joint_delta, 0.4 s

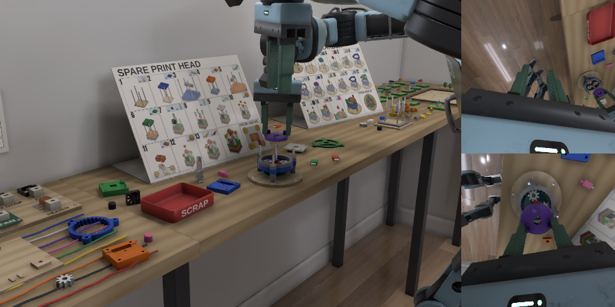R joints 102 14 -90 88 -97 87 158, 483 -15 120, 0 0 -100, 100 10 0, 46. L joints 122 71 -83 114 -78 106 -101, 404 371 300, 1 0 -100, 57 -82 1, 33. Torso joints 465. Base. Camera 253 1134 429, 28 -91 -30, -96 -29 0

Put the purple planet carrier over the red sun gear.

R500501500501500500500490 L500500500500500501500500 B496505507
